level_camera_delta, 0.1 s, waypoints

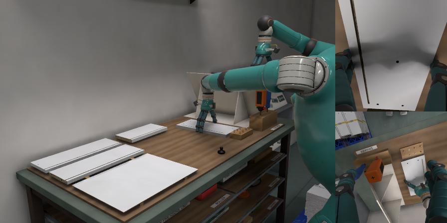R 448 183 1447, 0 100 0, -82 0 -58, 126, tips 0 -75 146, 12 74 147, -12 74 147. L 195 458 1523, -2 100 -2, 64 3 77, 126, tips 0 79 143, 12 -76 145, -12 -76 146. Base. Camera 480, -1 24 97, 100 3 0

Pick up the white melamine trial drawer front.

R500500500500500500500 L500501500500500500497t500486505i500511504m500512504
